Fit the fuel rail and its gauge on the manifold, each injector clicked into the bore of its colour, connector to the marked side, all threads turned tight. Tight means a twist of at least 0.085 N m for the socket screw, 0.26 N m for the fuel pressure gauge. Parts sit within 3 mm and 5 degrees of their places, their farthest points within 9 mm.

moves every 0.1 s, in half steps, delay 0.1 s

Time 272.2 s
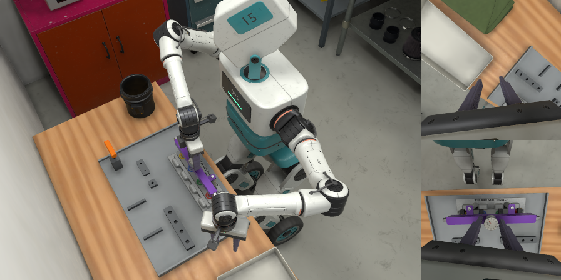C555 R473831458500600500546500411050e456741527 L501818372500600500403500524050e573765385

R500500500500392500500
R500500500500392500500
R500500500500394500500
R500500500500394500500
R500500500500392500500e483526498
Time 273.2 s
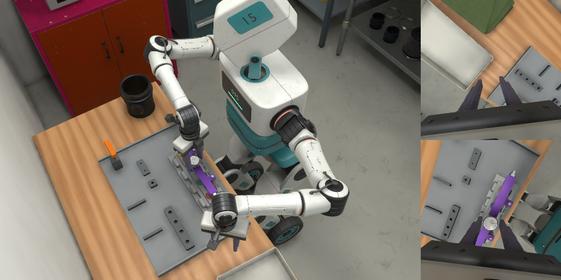C555 R473831458500600500559500581050e444757527 L501818372500600500403500524050e574765385

R500500500500394500500
R500500500500394500500
R500500500500392500500
R500500500500392500500
R502500499500392500500e496516497
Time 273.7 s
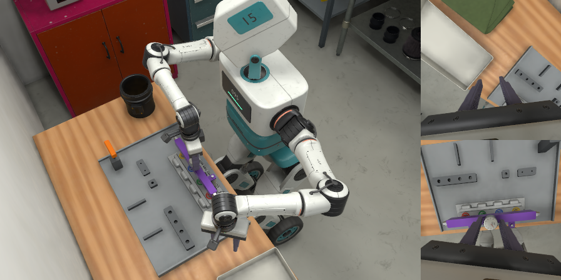C555 R473831458500600500462500592050e442764526 L501818372500600500403500524050e573765385

R500502500500394500500
R500500500500394500500
R500500500500392500500
R500500500500400500500
R500500500501438502500
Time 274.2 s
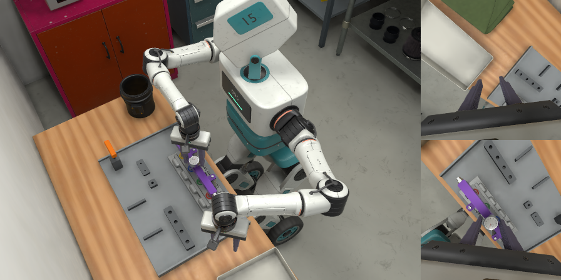C555 R473831458501600500401501515050e440769525 L501818372500600500403500524050e573765385

hold
R500500500
R498500501500500500500
hold
hold
